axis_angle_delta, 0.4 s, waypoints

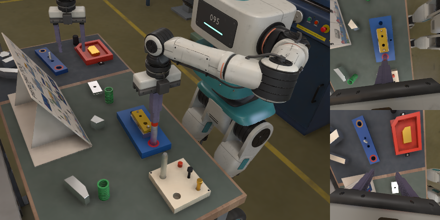R 519 -400 979, 0 0 -100, -94 34 0, 78. L 437 128 987, 0 0 -100, -100 4 0, 0. Base. Camera 830 757 1634, -43 -64 -64, -85 52 7

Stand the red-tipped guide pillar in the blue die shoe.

right position: 0.0 0.0 0.0; rotation: 0.47 -0.88 -0.05 0.1
left position: 0.0 0.1 -1.6; rotation: 0.12 0.96 -0.27 0.2; gripper: 0.0
base: 0.0 0.0 0.0
